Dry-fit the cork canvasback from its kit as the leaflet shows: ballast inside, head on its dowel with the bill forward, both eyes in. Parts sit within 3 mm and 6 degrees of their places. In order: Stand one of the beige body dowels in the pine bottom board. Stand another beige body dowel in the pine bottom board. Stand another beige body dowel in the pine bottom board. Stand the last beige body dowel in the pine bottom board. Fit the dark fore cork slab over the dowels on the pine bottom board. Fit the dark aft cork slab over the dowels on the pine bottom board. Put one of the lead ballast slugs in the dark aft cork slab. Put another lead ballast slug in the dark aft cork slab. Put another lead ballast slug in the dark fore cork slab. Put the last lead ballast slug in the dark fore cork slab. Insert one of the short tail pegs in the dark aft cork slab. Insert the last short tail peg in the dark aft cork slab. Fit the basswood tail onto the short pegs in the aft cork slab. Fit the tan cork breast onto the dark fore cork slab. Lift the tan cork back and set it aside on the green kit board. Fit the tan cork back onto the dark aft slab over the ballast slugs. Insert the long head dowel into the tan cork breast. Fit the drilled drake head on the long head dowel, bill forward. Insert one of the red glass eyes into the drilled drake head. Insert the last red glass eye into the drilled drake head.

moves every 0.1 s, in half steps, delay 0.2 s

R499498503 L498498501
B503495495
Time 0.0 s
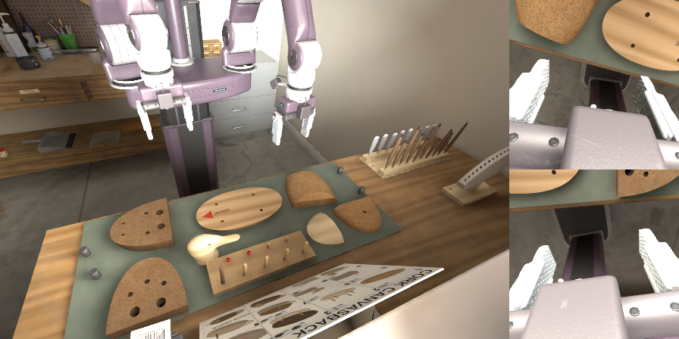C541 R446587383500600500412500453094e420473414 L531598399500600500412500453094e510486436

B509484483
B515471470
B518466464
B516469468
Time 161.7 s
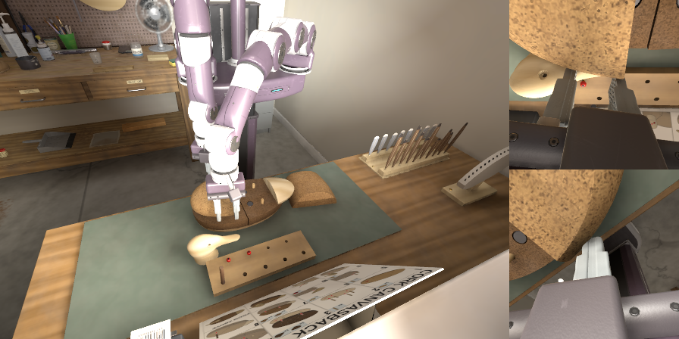C541 R469636392503600496401503513000e464510408 L487635349502599485599501517037e508543413

R508514485 L495526521
R507508483 L496518518
R507504483 L496514518
R507504483 L496512518
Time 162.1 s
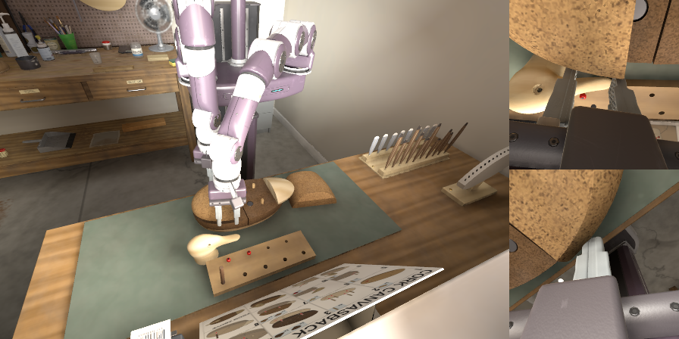C541 R469641393500600497401501514000e466514405 L487640350499599485598504517037e509546413

L498508517
hold
hold
R508494482
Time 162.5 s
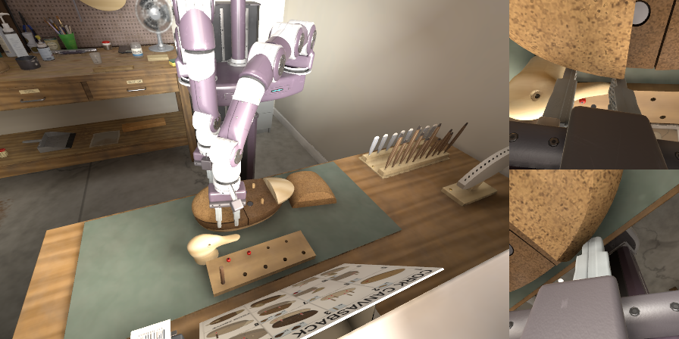C541 R469642393500600497401501514000e466516406 L487642350499599485598504517037e509548413

hold
R508498482 L495506516
R507502480 L495510516
R507506480 L498514517
R507504480 L498512517
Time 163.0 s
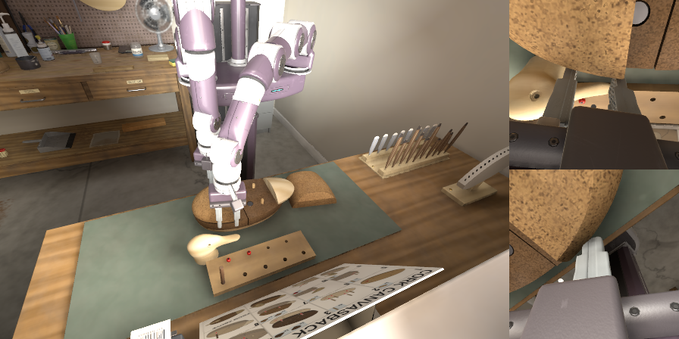C541 R469643393500600497401501514000e466517405 L486643350499599485598504517037e509549413

R508500482 L498510517
hold
hold
R504496491 L498506513
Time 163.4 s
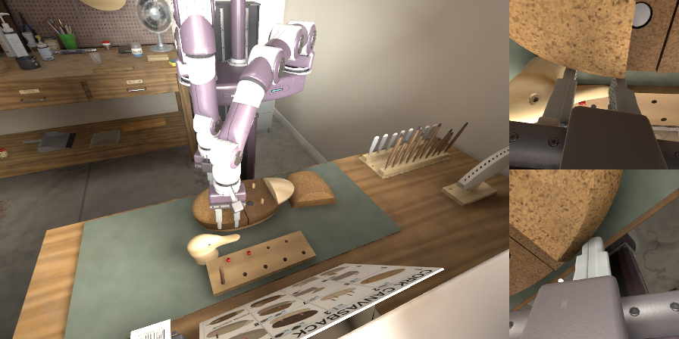C541 R469645393500600496401501514000e466518405 L486643350499599485598504517037e509550413

R500496500 L499502507
R497496506 L500498504
R497494511 L501494502
R499482510 L503482501
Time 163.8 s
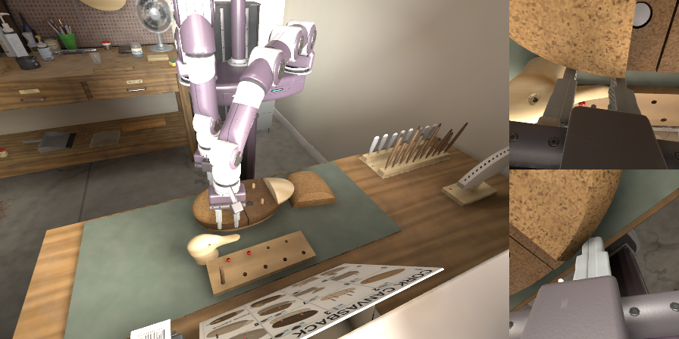C541 R469644393501600495401502514000e465518409 L486644350499599487598503517036e509551413

R501470506 L503468501
R502464504 L501460502
R502464504 L502462504
R501476502 L502476504
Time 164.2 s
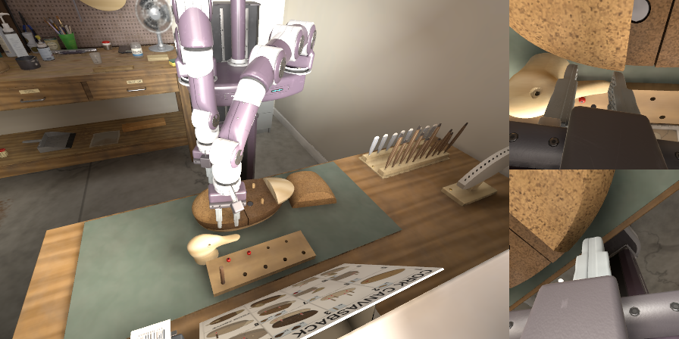C541 R468640394501600493401502514000e464513411 L487639349498599487598504518036e509547413

L502490504
hold
hold
hold
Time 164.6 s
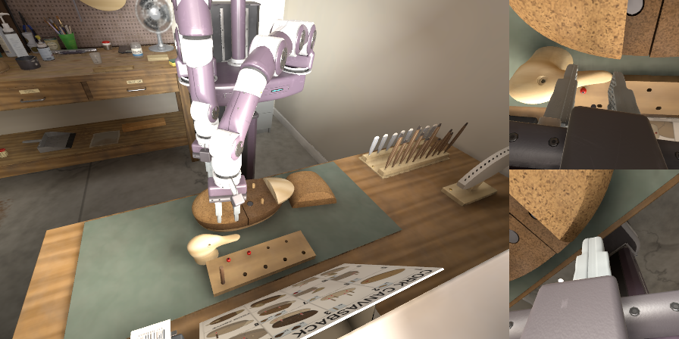C541 R469636394501600493401502514000e464511411 L487635350498599488598504518036e509544413

hold
R502498504
R504498503 L502498504
R504498503
hold
L502498504
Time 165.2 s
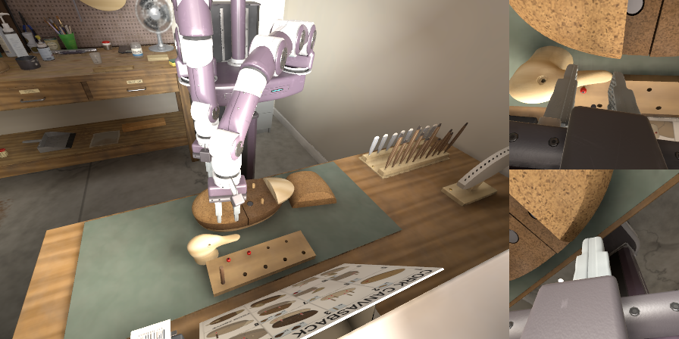C541 R469636394501600493401502514000e465510411 L487635350498599488598504518036e509544413

hold
L507494508500494500524
L517490518500484500500
L524488528500474500500
L526490531502468499500
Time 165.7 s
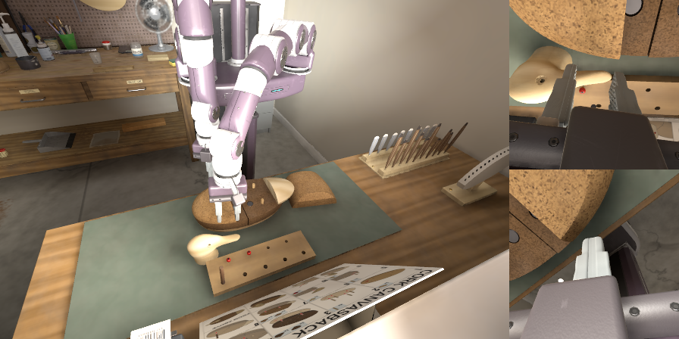C541 R469636394501600493401502514000e465510411 L488635350499599488598504521060e510540413

L528494530502466499500
L529496532502464499500
L529496532503464501500
L529496532503464501500
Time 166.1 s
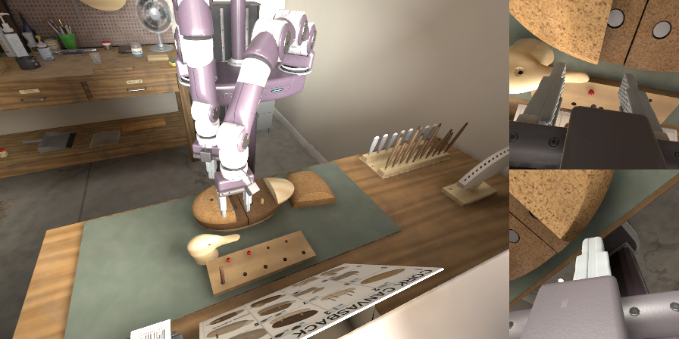C541 R469636395501600493401502514000e465510411 L493634357502599488590504544060e511532414

L527494533502464499500
L527494533502466499500
L526496531503466501500
L526496531503464501500
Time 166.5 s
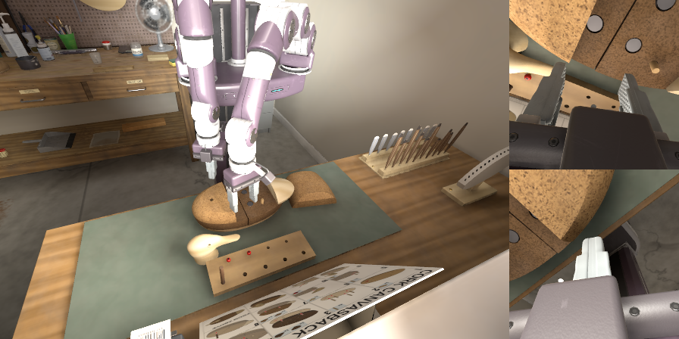C541 R469636394501600493401502514000e464510411 L498633362504599490577503564060e513528415

L529496532502464499500
L529496532500466500500
R508494502500494500540 L527496533501466502500
R519486501500484500540 L526494531503464501500
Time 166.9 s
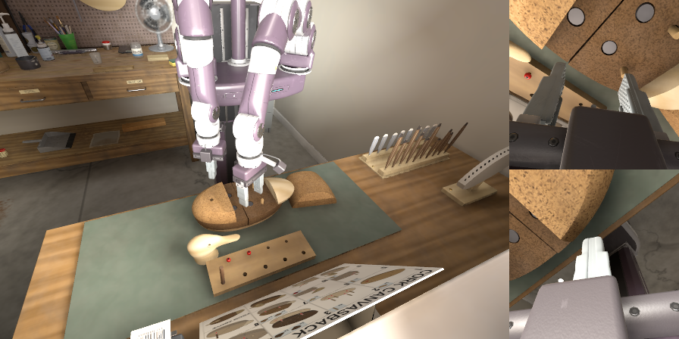C541 R469636394501600493401502514000e464510411 L505633369506600493555503584060e515522417

R529484498500472500540 L526496531503464501500
R533490498500464500530 L526496531500466500500
R535494497500462500500 L527496533500466500500
R537494496500462500500 L526496531501464502500
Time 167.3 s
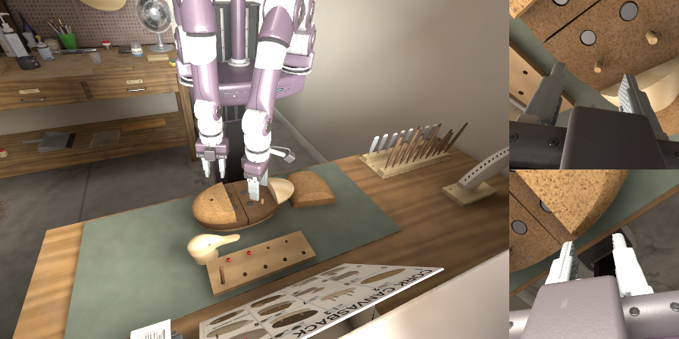C541 R473634394502600494400502499054e468508410 L510632376506600495531503595060e518518418

R537496496500462500500 L527496533503464501500
R537496496500460500500 L526496531503466501500
R537496496502460499500 L526496531501466502500
R538496498502460499500 L527496533500464500500
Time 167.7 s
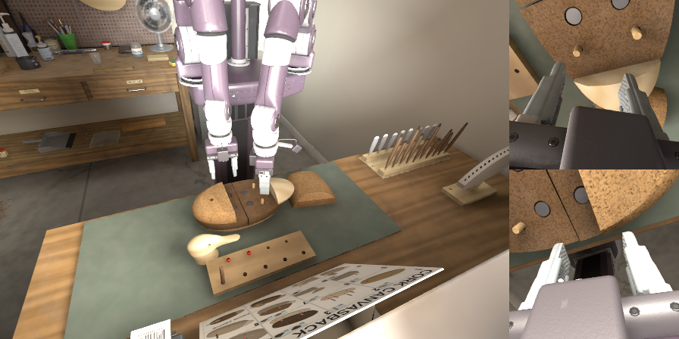C541 R481634393503600495404502470060e473508408 L515632382507600497505502600060e521515419

R538496498500462500500 L526496531500464500500
R537494496500462500500 L526496531501466502500
R535494497500462500500 L526496531501466502500
R537494496500460500500 L526496531501464502500
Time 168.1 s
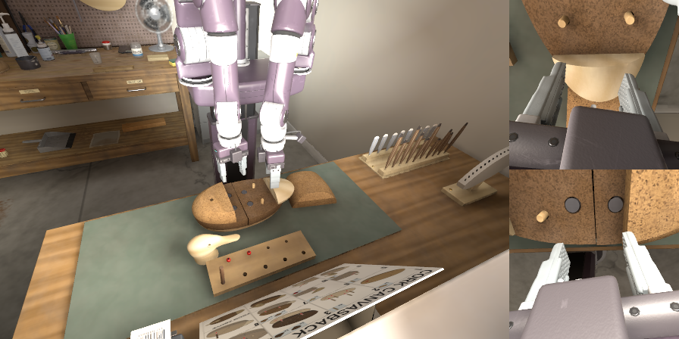C541 R488633392504600497417502444060e479508407 L521631388506600499479502598060e524512421

R537496496500462500500e527500492 L526496531500464500500e512494505
R537496496500462500500 L526496531500466500500
R529496498500470500500 L521496525501474502500
R513498500500484500500 L510498515501486502500
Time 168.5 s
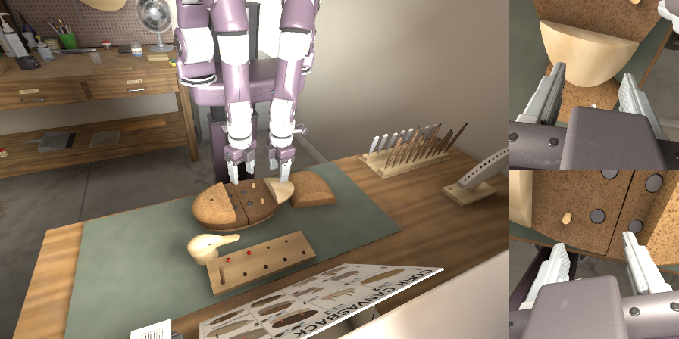C541 R496633391504600498437502423060e484508406 L526630395505600500454502589060e528509422

hold
hold
hold
hold
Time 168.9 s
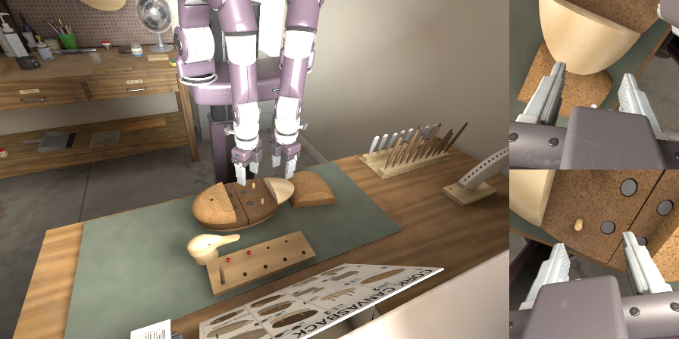C541 R499633390504600499446502416060e485508406 L528630397504600501446501584060e529509422

hold
L498500501
hold
hold
L501498502
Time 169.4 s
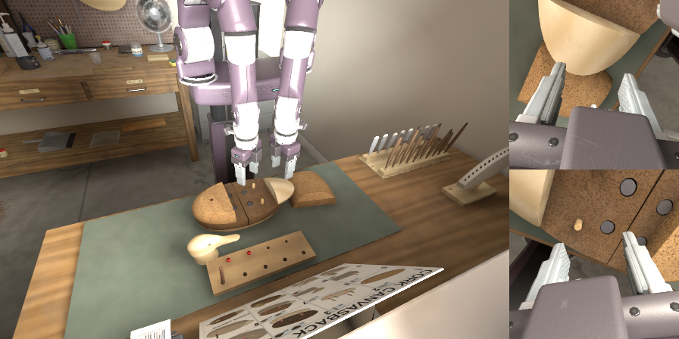C541 R499633390505600499445502416060e485508406 L528631397504600502446501584060e529509422

hold
R504498503500498500500 L502498504500498500500
R514496501500484500500 L510498515500486500500
R527496499500470500500 L521496525500472500500
R535496497498462501500 L526496531498466501500
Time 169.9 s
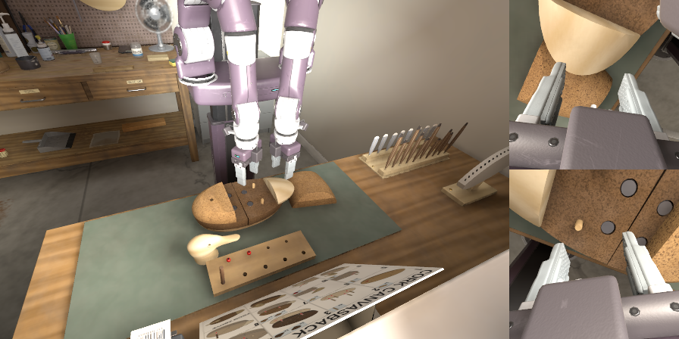C541 R499632390505600499447502415060e485508406 L528630397504600502444501583060e529509422

R537496496498460501500 L526496531498464501500
R537496496500460500500 L526496531500464500500
R535496497501460502500 L523496531500464500500
R535496497500462500500 L523496531498464501500
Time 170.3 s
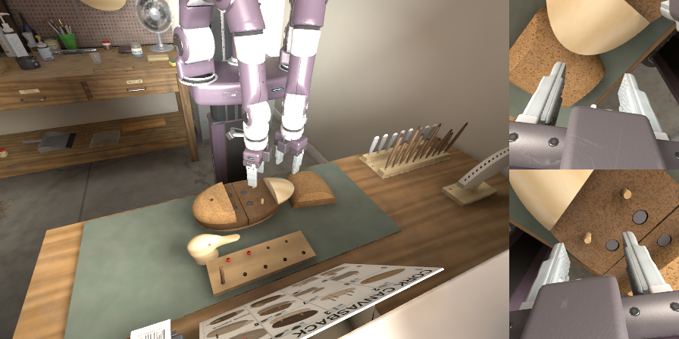C541 R508632389504600500476501403060e489509407 L535630404503600502423501564060e534507424

R535496497500462500500 L525496530498464501500
R533496498500462500500 L526496531501466502500
R535494497498460501500 L524496532500466500500
R536496494498460501500 L524498532500464500500
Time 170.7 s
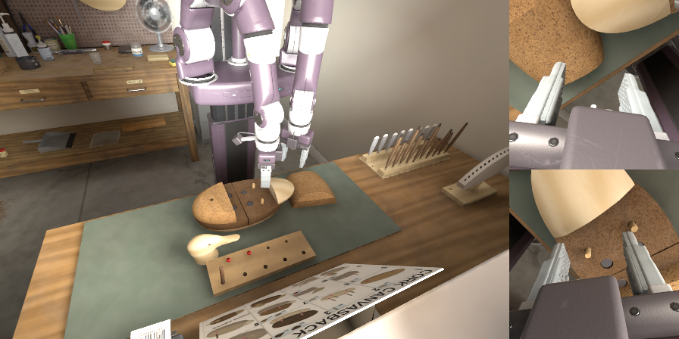C541 R515631388503600502505501400060e493510408 L540629410501600502409501542060e538505426

R534496495500460500500 L525496530498464501500
R534496495500462500500 L525496530498464501500
R535496497499462498500 L525496530500466500500
R533496498499462498500 L523496531500466500500
